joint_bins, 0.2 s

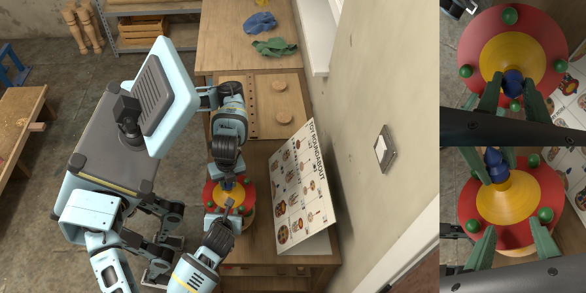R joints 109 59 -67 122 115 -59 -33, 435 -113 185, -2 76 -64, 100 1 -1, 45. L joints 131 7 -75 96 100 -105 -153, 430 -33 220, 0 0 -100, 90 43 0, 29. Torso joints 317. Base. Camera 550 -625 1190, -14 61 -78, 99 14 -6

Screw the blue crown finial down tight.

128 128 128 128 128 128 128 105 128 128 128 128 128 128 127 0 128 128 128 128
